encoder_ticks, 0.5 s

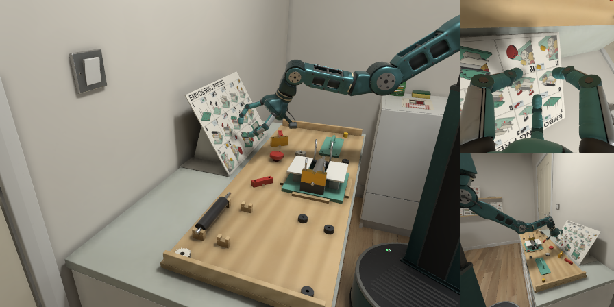R joints 46 46 54 -15 -80 -44, 560 -479 132, 68 -34 -65, 73 26 63, 57, tips 0 -36 152, 32 18 152, -32 18 152. Torso joints 688. Base. Camera 1255 326 528, -55 -72 -42, -79 61 -1
2568,2577,2665,1875,1135,1550,57,0,-36,152,32,18,152,-32,18,152,688,0,0,2048

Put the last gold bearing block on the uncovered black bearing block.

2589,2593,2641,1806,1135,1317,57,0,-37,153,32,19,152,-32,19,152,688,0,0,2048
